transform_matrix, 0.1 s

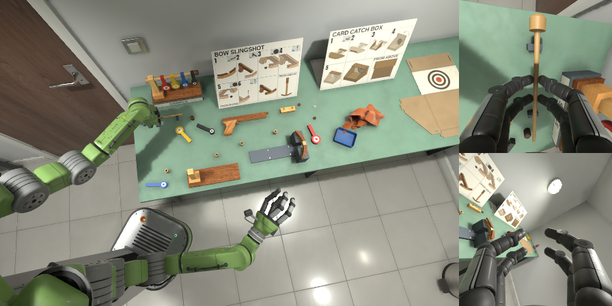R 520 -565 1159, 97 -22 11, -20 -42 88, 30, tips 18 -23 147, 18 23 146, -18 23 146, -18 -23 147. L 657 115 909, 23 16 -96, 78 56 28, 5, tips 19 11 147, 18 -10 147, -18 -11 147, -18 11 147. Base. Camera 344 -430 2052, 26 12 -96, 42 -91 0
right matrix: 0.150 -0.197 0.969 0.520 0.878 -0.424 -0.222 -0.565 0.455 0.884 0.109 1.159; gripper: 0.030; thumb: 0.018 -0.023 0.147; index: 0.018 0.023 0.146; middle: -0.018 0.023 0.146; ring: -0.018 -0.023 0.147
left matrix: -0.580 0.782 0.229 0.657 0.815 0.559 0.156 0.115 -0.005 0.277 -0.961 0.909; gripper: 0.005; thumb: 0.019 0.011 0.147; index: 0.018 -0.010 0.147; middle: -0.018 -0.011 0.147; ring: -0.018 0.011 0.147
base: 0.000 0.000 0.000

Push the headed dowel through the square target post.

right index: 0.018 0.023 0.147; middle: -0.018 0.023 0.147
left matrix: -0.577 0.785 0.225 0.621 0.817 0.555 0.158 0.098 -0.001 0.275 -0.961 0.939; gripper: 0.000; thumb: 0.019 0.009 0.146; index: 0.018 -0.007 0.146; middle: -0.018 -0.008 0.146; ring: -0.018 0.008 0.146
